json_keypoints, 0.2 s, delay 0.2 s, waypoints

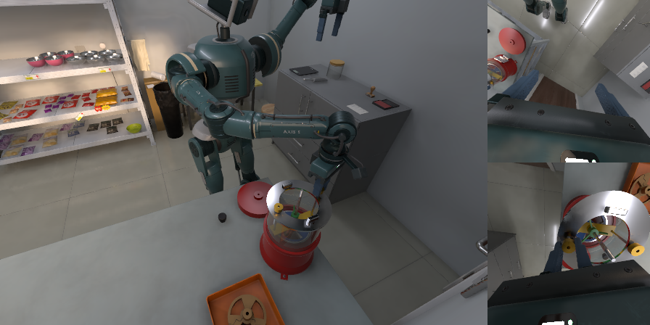R 620 -178 289, 1 0 -100, -3 -100 0, 24. L 317 269 578, 0 0 -100, 0 100 0, 110. Base. Camera 763 -653 775, -52 54 -66, 72 70 1
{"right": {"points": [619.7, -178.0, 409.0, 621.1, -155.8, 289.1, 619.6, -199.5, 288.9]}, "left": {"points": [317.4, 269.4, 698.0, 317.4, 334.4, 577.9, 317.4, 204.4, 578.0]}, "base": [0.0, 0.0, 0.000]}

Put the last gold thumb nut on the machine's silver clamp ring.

{"right": {"points": [620.0, -178.5, 402.5, 621.1, -167.5, 282.5, 620.4, -188.7, 282.5]}, "left": {"points": [317.4, 269.2, 697.4, 317.3, 334.1, 577.4, 317.3, 204.1, 577.4]}, "base": [0.2, 0.2, 0.000]}
